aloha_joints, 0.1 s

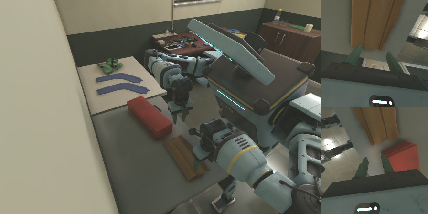R joints 131 36 -90 131 100 -89 10, 361 -115 107, 0 -1 -100, 100 -9 0, 38. L joints 122 37 -91 128 91 -89 2, 380 122 61, 0 0 -100, -100 -1 0, 72. Torso joints 355. Base. Camera 730 409 719, -35 -69 -64, -89 46 -1
[2.136, 0.651, -1.592, 2.242, 1.583, -1.554, 0.028, 0.65, 2.279, 0.624, -1.574, 2.279, 1.738, -1.560, 0.175, 0.34, 0.355, 0.000, 0.000, 0.000]

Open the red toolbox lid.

[2.127, 0.644, -1.587, 2.144, 1.577, -1.556, -0.062, 0.79, 2.296, 0.680, -1.566, 2.288, 1.760, -1.574, 0.284, 0.40, 0.355, 0.000, 0.000, 0.000]
